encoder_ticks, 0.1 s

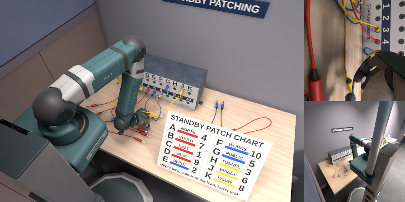R joints 14 82 126 -83 -54, 423 -111 30, 31 -58 -75, 90 44 3, 14, tips 17 26 106, 17 68 107, 7 44 74. Torso joints 792. Base. Camera -150 -433 963, 58 30 -76, 42 -91 -5
2211,2986,3477,1109,1435,14,17,26,106,17,68,107,7,44,74,792,0,0,2048

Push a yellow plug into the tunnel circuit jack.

2164,3017,3446,1069,1382,15,17,26,106,17,68,107,7,44,75,792,0,0,2048
